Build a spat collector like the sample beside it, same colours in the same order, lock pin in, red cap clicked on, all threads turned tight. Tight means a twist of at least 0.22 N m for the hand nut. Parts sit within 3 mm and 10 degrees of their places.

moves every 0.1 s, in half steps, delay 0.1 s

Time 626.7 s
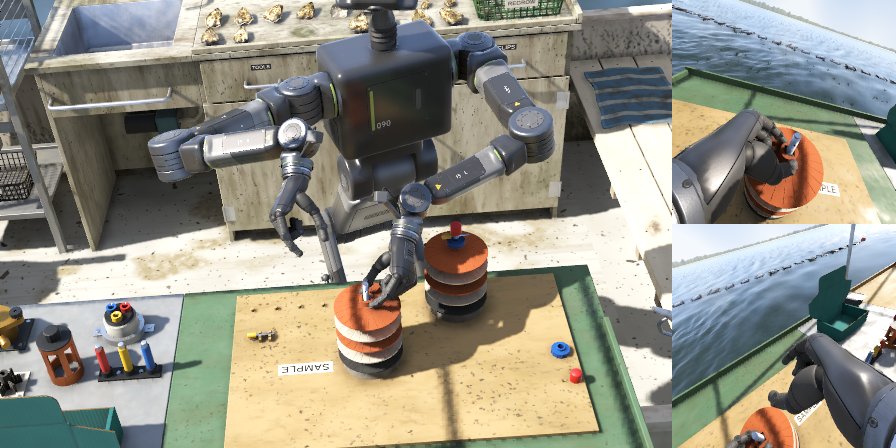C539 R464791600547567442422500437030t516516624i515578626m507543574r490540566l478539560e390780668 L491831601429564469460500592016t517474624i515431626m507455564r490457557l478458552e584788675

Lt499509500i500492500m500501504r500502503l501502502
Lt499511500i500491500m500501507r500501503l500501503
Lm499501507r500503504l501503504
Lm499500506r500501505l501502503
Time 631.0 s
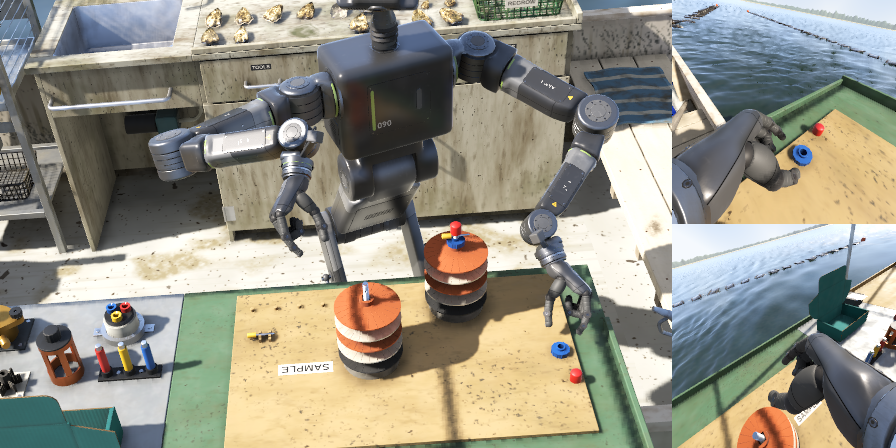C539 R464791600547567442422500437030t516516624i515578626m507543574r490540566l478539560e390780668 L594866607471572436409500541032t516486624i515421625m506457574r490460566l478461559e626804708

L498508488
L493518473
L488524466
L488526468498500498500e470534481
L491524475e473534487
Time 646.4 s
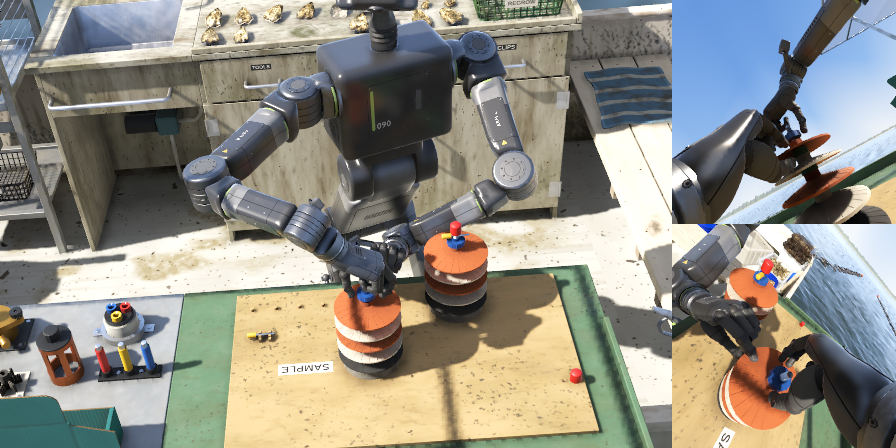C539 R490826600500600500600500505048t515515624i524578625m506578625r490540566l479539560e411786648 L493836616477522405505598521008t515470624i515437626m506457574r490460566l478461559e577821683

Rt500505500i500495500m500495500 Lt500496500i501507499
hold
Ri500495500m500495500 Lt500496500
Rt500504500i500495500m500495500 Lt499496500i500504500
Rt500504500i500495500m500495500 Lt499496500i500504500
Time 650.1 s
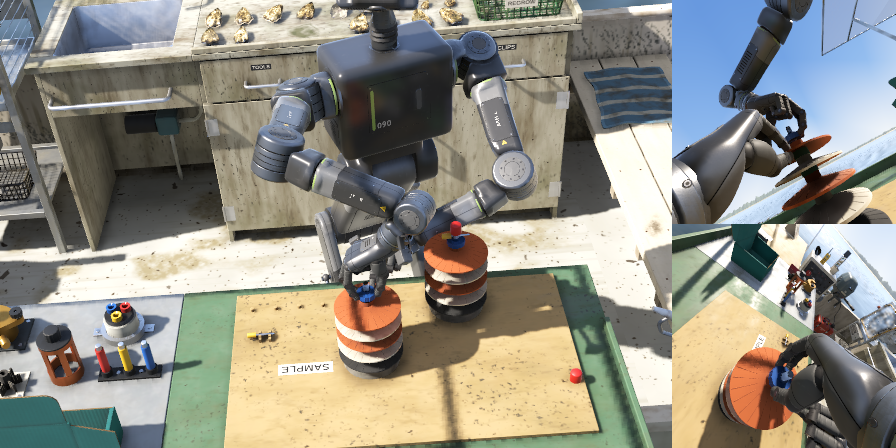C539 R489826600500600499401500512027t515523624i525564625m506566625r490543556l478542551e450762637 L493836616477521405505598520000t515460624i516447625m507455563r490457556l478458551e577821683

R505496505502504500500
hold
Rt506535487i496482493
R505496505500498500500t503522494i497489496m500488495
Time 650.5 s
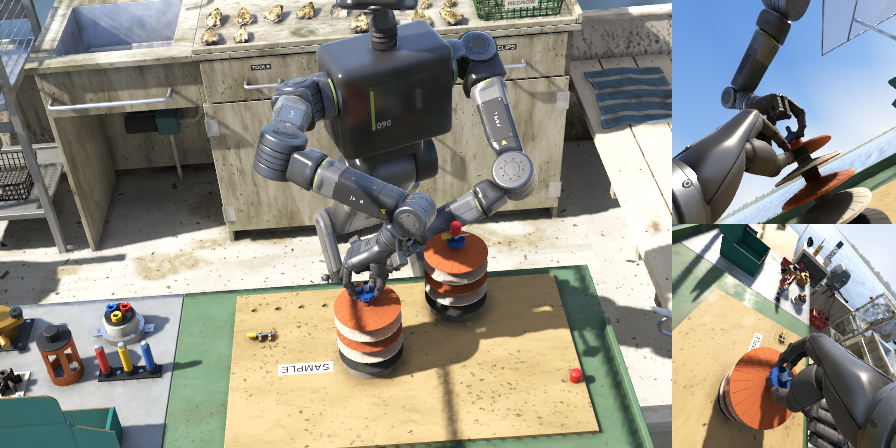C539 R489826600500600500401500516027t515523624i525564625m506566625r490543556l478542551e451761637 L493836616477521405505598520000t515460624i516447625m507455563r490457556l478458551e577821683

R505496505500494500500t500504499i500498499m500498499e503488504
R505496503500488500500t499499500i501500500m500501500e505480505
R505496503502482500500t499498500i501501500m500501500e503476508
R505498503502464500500t499498500i500501500m500501500
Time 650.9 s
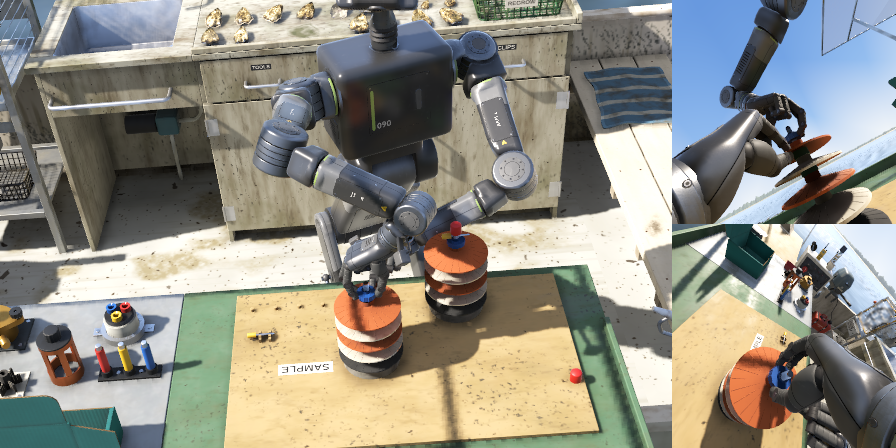C539 R489826600499600500401499511031t516521624i525566625m506568626r490543556l478542551e452759637 L493836616477521405505598520000t515460624i516447625m507455563r490457556l478458551e577821683

R502498502500430500500t499498500i500501500m500502500
R500498502500400500500t499494500i499507500m500508500r500498502l500499502e444478514
R500496502500386500500i499511499m500511499r500499504l501498503
R502496502500386500500t500497500i498510499m501509499r500498507l501498506
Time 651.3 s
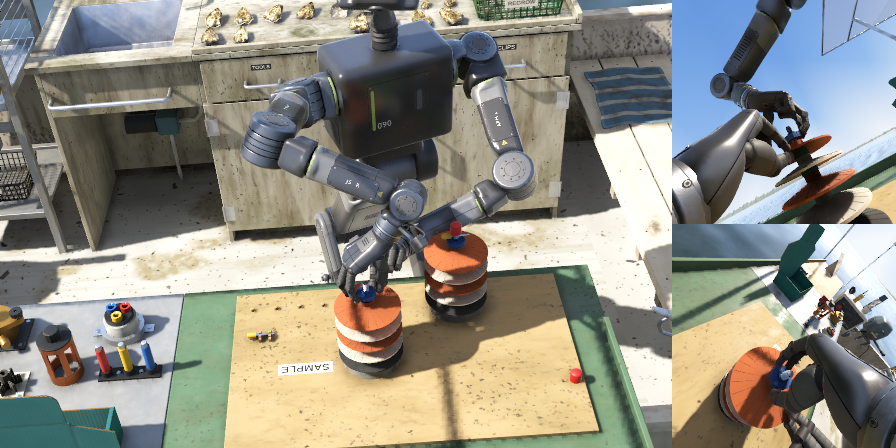C539 R489826600500600500408500460040t515517624i525571626m506573626r490542557l478541552e446755639 L493836616477521405505598520000t515460624i516447625m507455563r490457556l478458551e577821683

R502498502500384500500i499504500m501503499l500499504
R502498502500384500500r500500504
R501498504500386500500t500501500m500498500r500500502l500500502e397516539
R500496502500386500500i500499500r500500502
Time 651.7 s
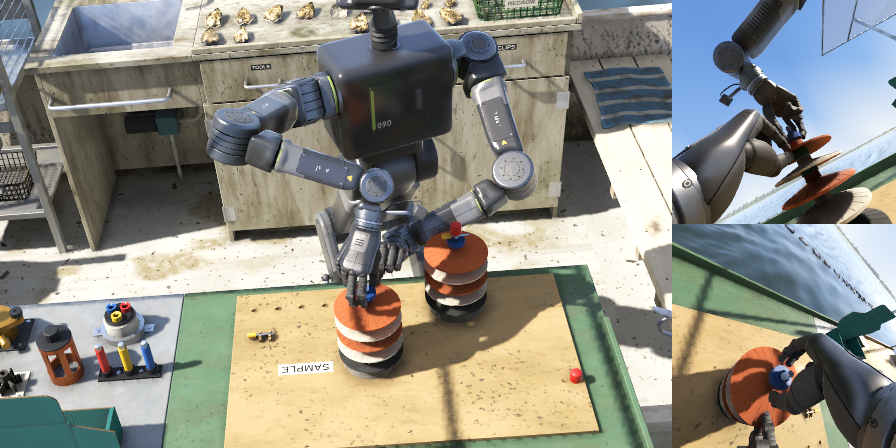C539 R490826600500600500465500406048t515516624i524578625m507578625r490541563l478540557e428755644 L493836616477521405505598520000t515460624i516447625m507455563r490457556l478458551e577821683

R500498502500388500500r500500502
R500498502500394498500r500500502l501500501e424530540
R500498502502402498500
R502496500502412498500r500499501l501500501
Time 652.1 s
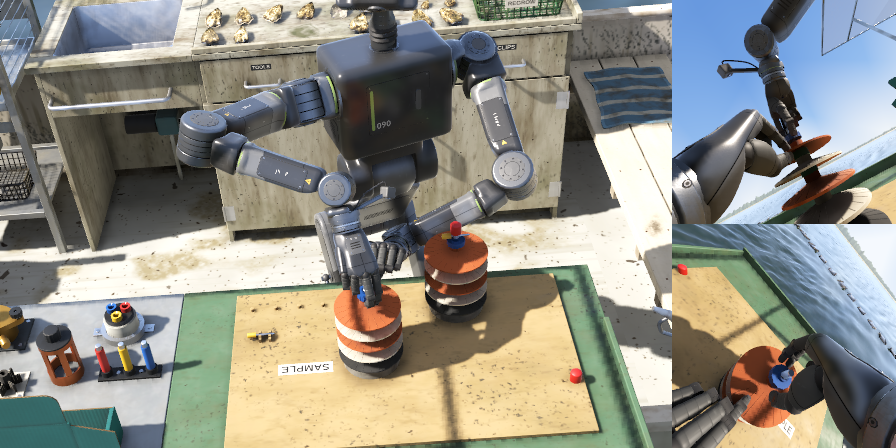C539 R490826601499600500539500408046t515516624i524577625m506577625r490541565l478540559e410760652 L493836616477521405505598520000t515460624i516447625m507455563r490457556l478458551e577821683

R502498500500418500500
R502498500500420500500e482538503
R500498500500422500500e491556494
R500500502500420500500e501562486
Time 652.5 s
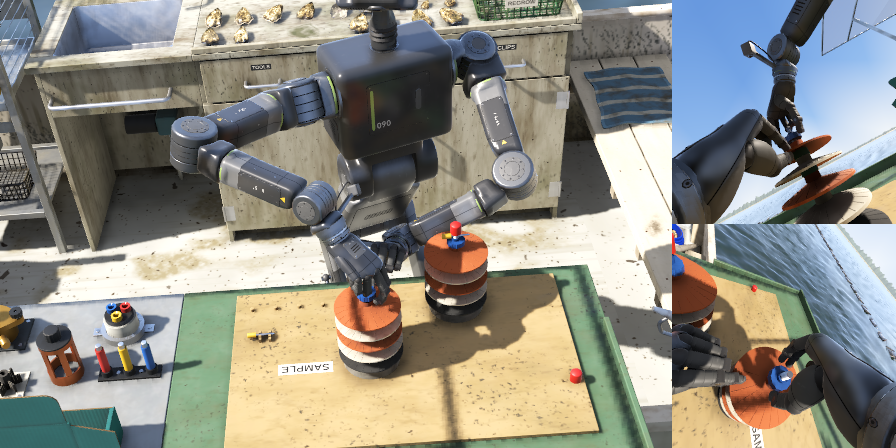C539 R490826600500600500582501443046t515516624i524577625m506577625r490540566l479540559e405765655 L493836616477521405505598520000t515460624i516447625m507455563r490457556l478458551e577821683

R500500502500412500500e518566474
R503498504500404500500
R503498504500394500500
R503496504500386498500
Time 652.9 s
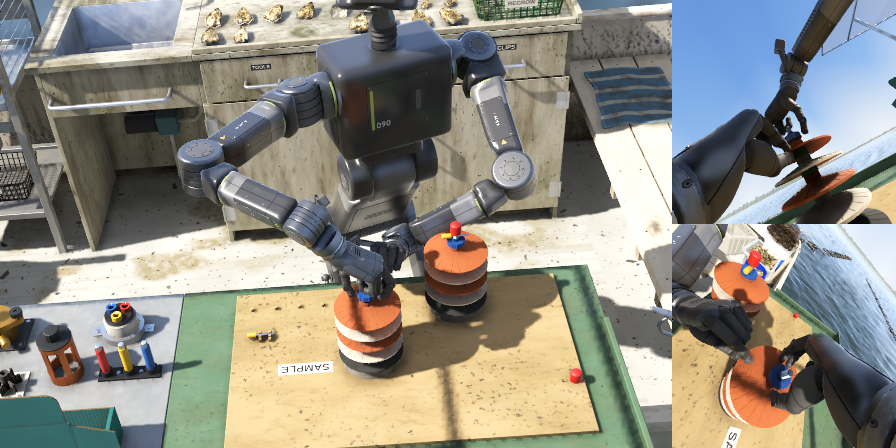C539 R489826600499600500600501501046t515516624i524577625m506577625r490540566l479540559e408777650 L493836616477521405505598520000t515460624i516447625m507455563r490457556l478458551e577821683

R503498504500384498500
R501498504500388500500e600502449
R501498504500404500500
R501496504498428502500e567484475
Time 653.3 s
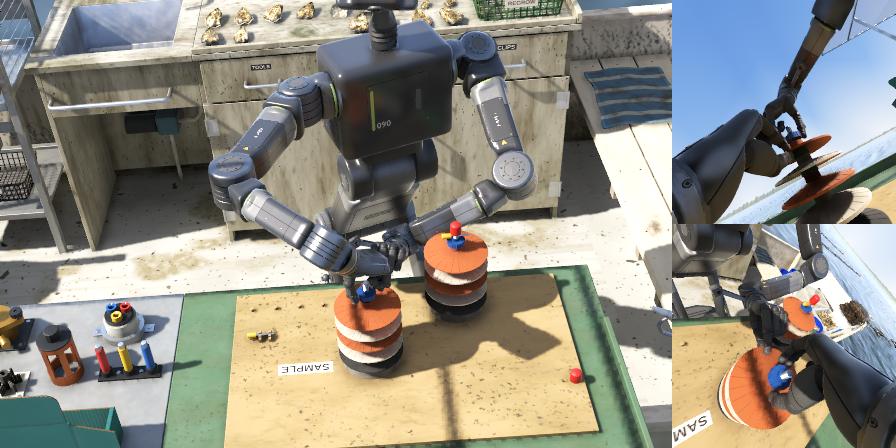C539 R490826601501600501571499571046t515516624i524577625m506577625r490540566l479540559e425780640 L493836616477521405505598520000t515460624i516447625m507455563r490457556l478458551e577821683

R500496502498460502500
R500494502498484502500
hold
hold
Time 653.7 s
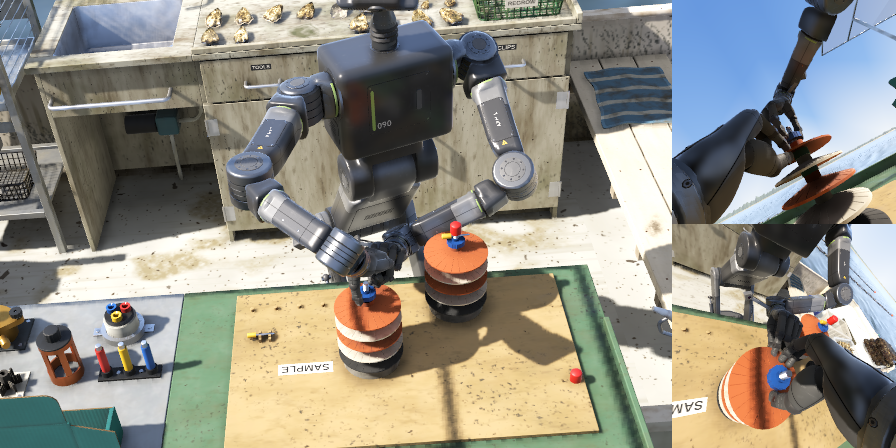C539 R490826601500600500551500586046t515516624i524577625m506577625r490540566l479540559e434778637 L493836616477521405505598520000t515460624i516447625m507455563r490457556l478458551e577821683

hold
R502498502t500505500i500495500m500495500
hold
Ri500495500
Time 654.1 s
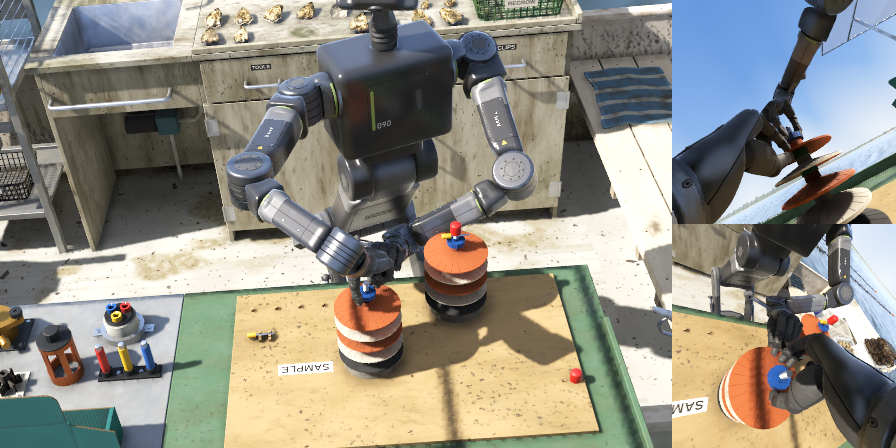C539 R490826601500600500551500586042t515518624i524575625m506575625r490540566l479540559e434778637 L493836616477521405505598520000t515460624i516447625m507455563r490457556l478458551e577821683

Rt500504500i500495500m500496500
Rt500504500i500495500m500496500
Ri500495500m500496500
Rt500499500i500495500m500496500
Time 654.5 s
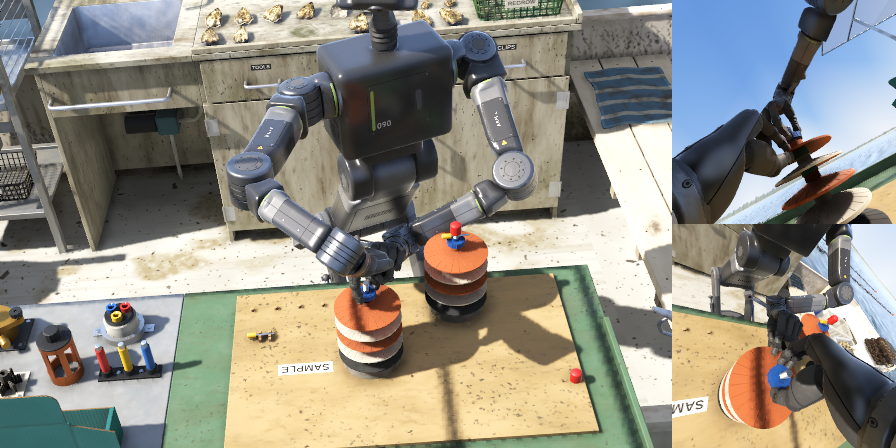C539 R490826601500600500551500586033t515522624i524569625m506570625r490540566l479540559e434778637 L493836616477521405505598520000t515460624i516447625m507455563r490457556l478458551e577821683

Ri500501500m500495500
Rt501514497i499494498m500495498r500500499l500500499
Rt503529492i498488496m500490496r500500497l500500497
Rt503530491i498486496m499489495
Rt503526492i499488497m499490496r500500497
R501498504500508500500i499486496m499489496r500500497l501501498
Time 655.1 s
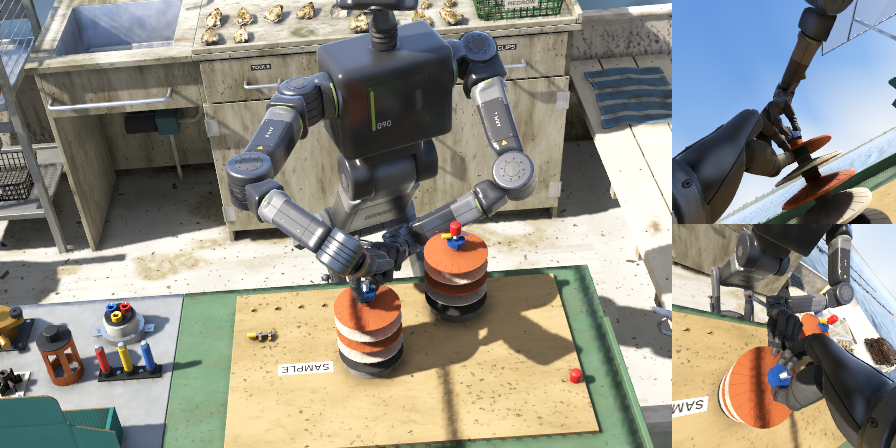C539 R490826600500600500551500586028t515524624i523568625m506567625r490540563l479540557e434778637 L493836616477521405505598520000t515460624i516447625m507455563r490457556l478458551e577821683

R501498504500522500500t503526492m500489496l501501498
R501498504500548500500t503529490i498484495m500488495r500500497l501501498
R501498504500580500500t504533488i497482495m500486495r500500497l500500498
R501498504500600500500t506535486i497481494m500485494l500500498e406500540 Lt504469484
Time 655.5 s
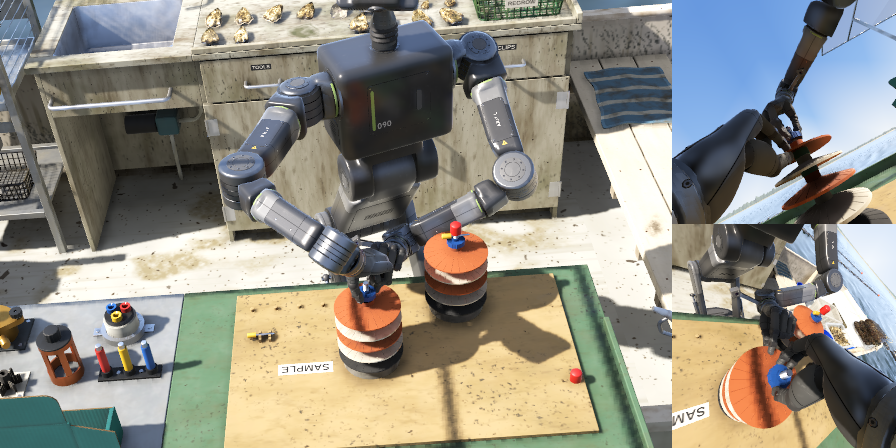C539 R490826600499600500569500572028t513525624i525567625m506567624r490540560l479541554e430778638 L493836616477521405505598520000t515460624i516447625m507455563r490457556l478458551e577821683

R500498502498608500500r500501497l500500498
R502498502498608500500l500501498e418488550
R502498502498608498500 Li508534479
R502498502500600498500
